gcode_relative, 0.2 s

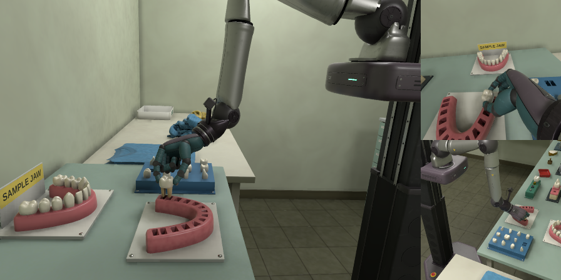R 583 93 87, 17 67 -73, 97 -25 0, 16, tips 15 25 124, 16 67 125, 7 45 63, -10 42 56, -22 42 51. Base. Camera 529 755 352, -7 -97 -24, -100 6 4

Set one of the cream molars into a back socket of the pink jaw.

G91 G1 X-0.6 Y-0.6 Z-4.0 A0.0 B0.0 C-0.8 S0.5
